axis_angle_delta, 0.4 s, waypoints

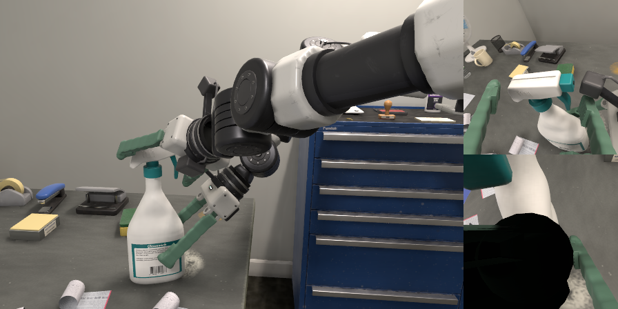R 786 77 65, 70 25 -66, 34 -94 0, 81. L 792 89 232, 65 -63 -43, -75 -43 -50, 116. Camera 598 737 432, 9 -96 -26, -100 -10 1

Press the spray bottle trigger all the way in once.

right position: -0.3 -0.1 0.0; rotation: 0.00 -0.97 -0.23 0.1; gripper: 10.5
left position: -3.3 3.3 2.3; rotation: -0.31 0.95 0.03 0.1
